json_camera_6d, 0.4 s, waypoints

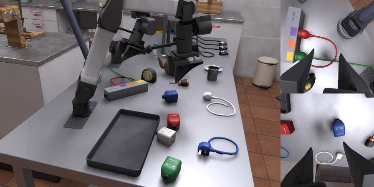R 129 -69 938, 10 88 47, -17 -45 87, 75. L -97 -171 1139, -39 91 16, -54 -36 76, 62. Camera 488, 3 -89 -45
{"right": {"position": [0.129, -0.069, 0.938], "rotation": [-0.980, 0.171, -0.106, -0.174, -0.453, 0.875], "gripper": 0.075}, "left": {"position": [-0.097, -0.171, 1.139], "rotation": [-0.745, -0.213, -0.632, -0.540, -0.364, 0.759], "gripper": 0.062}}

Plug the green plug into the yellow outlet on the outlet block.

{"right": {"position": [0.129, -0.069, 0.937], "rotation": [-0.979, 0.174, -0.105, -0.174, -0.452, 0.875], "gripper": 0.075}, "left": {"position": [-0.097, -0.171, 1.139], "rotation": [-0.745, -0.213, -0.632, -0.539, -0.364, 0.759], "gripper": 0.062}}
